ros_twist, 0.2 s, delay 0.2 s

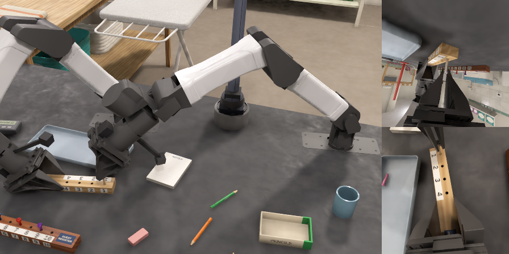R 331 -377 17, -5 60 -80, 100 9 0, 34. L 330 -276 51, 31 -72 -62, 92 39 1, 9. Camera 986 35 719, -79 -12 -61, -15 99 0

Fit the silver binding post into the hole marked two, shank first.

right_twist: {linear: {x: 0.000, y: 0.000, z: 0.000}, angular: {x: 0.00, y: 0.00, z: 0.00}}
right_gripper: {position: 0.024}
left_twist: {linear: {x: 0.008, y: -0.062, z: 0.040}, angular: {x: -0.09, y: -0.01, z: 0.00}}
left_gripper: {position: 0.000}
